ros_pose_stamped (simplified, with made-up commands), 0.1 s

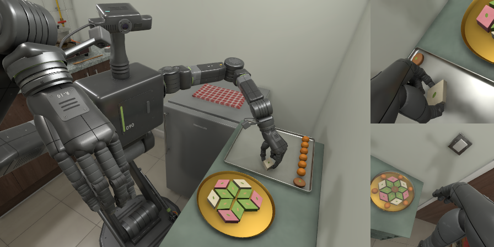R 424 -320 398, 0 0 -100, 100 0 0, 96, tips 15 -12 123, 21 106 124, 4 106 125, -13 107 122, -28 104 102. L 509 299 22, 0 0 -100, -97 24 0, 19, tips 15 -22 125, 15 -69 126, 7 -44 71, -10 -40 63, -21 -39 57. Base. Camera 669 -420 655, -53 63 -57, 76 66 2
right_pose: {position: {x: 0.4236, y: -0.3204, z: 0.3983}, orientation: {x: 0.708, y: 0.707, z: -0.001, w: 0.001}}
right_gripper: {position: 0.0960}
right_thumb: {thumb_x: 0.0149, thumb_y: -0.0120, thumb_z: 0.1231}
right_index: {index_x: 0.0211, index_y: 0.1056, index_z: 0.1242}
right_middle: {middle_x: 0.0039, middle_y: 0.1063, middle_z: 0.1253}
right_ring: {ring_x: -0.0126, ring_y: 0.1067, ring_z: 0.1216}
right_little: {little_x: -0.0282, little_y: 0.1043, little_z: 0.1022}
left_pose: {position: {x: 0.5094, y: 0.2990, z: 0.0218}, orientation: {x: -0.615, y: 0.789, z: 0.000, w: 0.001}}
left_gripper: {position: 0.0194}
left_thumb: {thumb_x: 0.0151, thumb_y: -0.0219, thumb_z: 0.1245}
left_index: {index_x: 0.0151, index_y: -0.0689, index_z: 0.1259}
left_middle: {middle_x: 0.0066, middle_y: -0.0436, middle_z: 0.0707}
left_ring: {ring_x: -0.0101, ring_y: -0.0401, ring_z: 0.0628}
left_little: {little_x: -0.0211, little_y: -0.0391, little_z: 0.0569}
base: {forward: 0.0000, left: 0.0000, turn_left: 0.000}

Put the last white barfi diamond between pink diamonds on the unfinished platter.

right_pose: {position: {x: 0.4236, y: -0.3203, z: 0.3984}, orientation: {x: 0.708, y: 0.707, z: 0.000, w: 0.001}}
left_pose: {position: {x: 0.5095, y: 0.2989, z: 0.0348}, orientation: {x: -0.615, y: 0.789, z: 0.000, w: 0.001}}
left_gripper: {position: 0.0044}
left_thumb: {thumb_x: 0.0151, thumb_y: -0.0298, thumb_z: 0.1235}
left_index: {index_x: 0.0159, index_y: -0.0615, index_z: 0.1245}
left_middle: {middle_x: 0.0066, middle_y: -0.0436, middle_z: 0.0683}
left_ring: {ring_x: -0.0101, ring_y: -0.0402, ring_z: 0.0615}
left_little: {little_x: -0.0211, little_y: -0.0391, little_z: 0.0553}
